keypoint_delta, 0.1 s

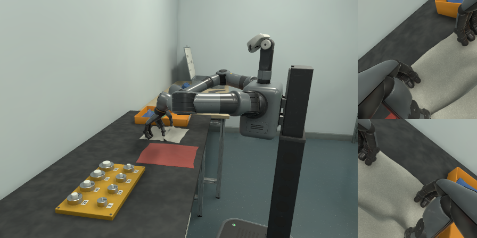R -75 498 1566, 21 97 -11, -96 23 16, 57, tips 17 10 124, 27 84 124, 6 83 125, -16 84 121. L -114 498 1395, 24 97 1, 93 -22 -29, 58, tips 17 -9 123, 27 -84 124, 6 -84 125, -16 -84 121. Base. Camera 523, 0 28 96, 100 -2 0

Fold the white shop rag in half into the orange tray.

R486505501513494498503502499t500500500i500500500m500511501r500500500 L485505500512494498504502500t500500500i500500500m500489501r500500500 B500500500
